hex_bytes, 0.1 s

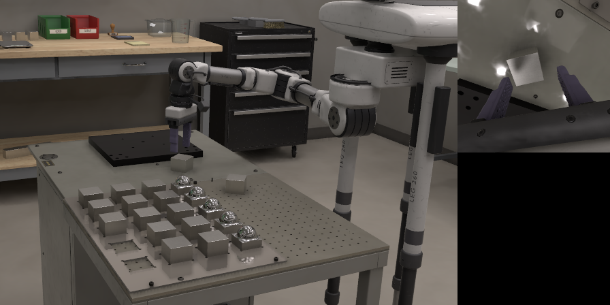R -123 540 1847, -1 100 -2, -41 -2 -91, 66. Base. Camera 619, 1 29 96, 100 -4 0

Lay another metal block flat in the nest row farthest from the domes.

7F67DF81F8087F87F3673800800800
